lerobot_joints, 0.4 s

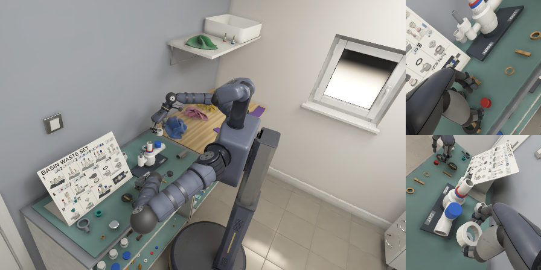R joints 73 53 -75 94 101 -61 -39, 545 -194 196, 0 -1 -100, 30 95 -1, 46, tips 15 17 124, 23 78 126, 6 78 125, -10 42 56, -22 41 51. L joints 60 67 -97 131 25 -47 56, 397 189 73, 1 0 -100, -87 50 0, 39, tips 15 -20 124, 24 -74 125, 6 -74 126, -10 -40 66, -21 -39 59. Torso joints 726. Base. Camera -96 983 1131, 23 -79 -57, -92 -37 14
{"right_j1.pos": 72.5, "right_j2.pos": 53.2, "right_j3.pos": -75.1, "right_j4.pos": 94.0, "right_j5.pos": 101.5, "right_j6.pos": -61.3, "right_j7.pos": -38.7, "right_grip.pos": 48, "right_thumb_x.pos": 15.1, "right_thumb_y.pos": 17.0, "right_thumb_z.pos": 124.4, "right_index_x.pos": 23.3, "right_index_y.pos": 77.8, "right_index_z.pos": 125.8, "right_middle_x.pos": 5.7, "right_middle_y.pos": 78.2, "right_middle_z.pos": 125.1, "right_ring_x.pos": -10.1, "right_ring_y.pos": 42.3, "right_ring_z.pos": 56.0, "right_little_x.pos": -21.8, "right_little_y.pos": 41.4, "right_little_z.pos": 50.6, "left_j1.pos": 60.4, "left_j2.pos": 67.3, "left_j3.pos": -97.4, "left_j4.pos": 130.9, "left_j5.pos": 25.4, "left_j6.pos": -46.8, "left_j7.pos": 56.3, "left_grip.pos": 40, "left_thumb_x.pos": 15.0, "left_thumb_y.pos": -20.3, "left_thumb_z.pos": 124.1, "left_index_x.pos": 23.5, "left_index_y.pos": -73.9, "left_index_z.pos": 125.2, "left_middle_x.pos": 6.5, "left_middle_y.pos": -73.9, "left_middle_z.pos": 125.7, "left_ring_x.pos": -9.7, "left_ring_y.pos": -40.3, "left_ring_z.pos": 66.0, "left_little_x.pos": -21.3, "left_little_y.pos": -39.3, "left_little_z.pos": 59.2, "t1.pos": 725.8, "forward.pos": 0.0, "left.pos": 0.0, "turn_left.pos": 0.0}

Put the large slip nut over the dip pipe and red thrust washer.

{"right_j1.pos": 78.0, "right_j2.pos": 38.1, "right_j3.pos": -73.6, "right_j4.pos": 80.9, "right_j5.pos": 112.7, "right_j6.pos": -81.9, "right_j7.pos": -66.7, "right_grip.pos": 33, "right_thumb_x.pos": 16.3, "right_thumb_y.pos": 34.6, "right_thumb_z.pos": 121.5, "right_index_x.pos": 22.5, "right_index_y.pos": 67.6, "right_index_z.pos": 124.6, "right_middle_x.pos": 5.5, "right_middle_y.pos": 69.3, "right_middle_z.pos": 122.9, "right_ring_x.pos": -10.6, "right_ring_y.pos": 41.8, "right_ring_z.pos": 56.6, "right_little_x.pos": -21.4, "right_little_y.pos": 41.5, "right_little_z.pos": 50.6, "left_j1.pos": 60.7, "left_j2.pos": 67.6, "left_j3.pos": -97.3, "left_j4.pos": 131.2, "left_j5.pos": 25.9, "left_j6.pos": -46.9, "left_j7.pos": 56.1, "left_grip.pos": 41, "left_thumb_x.pos": 15.1, "left_thumb_y.pos": -20.3, "left_thumb_z.pos": 123.9, "left_index_x.pos": 24.2, "left_index_y.pos": -73.4, "left_index_z.pos": 124.9, "left_middle_x.pos": 6.5, "left_middle_y.pos": -74.0, "left_middle_z.pos": 125.7, "left_ring_x.pos": -9.8, "left_ring_y.pos": -40.4, "left_ring_z.pos": 66.0, "left_little_x.pos": -21.1, "left_little_y.pos": -39.3, "left_little_z.pos": 59.3, "t1.pos": 723.3, "forward.pos": 0.0, "left.pos": 0.0, "turn_left.pos": 0.0}
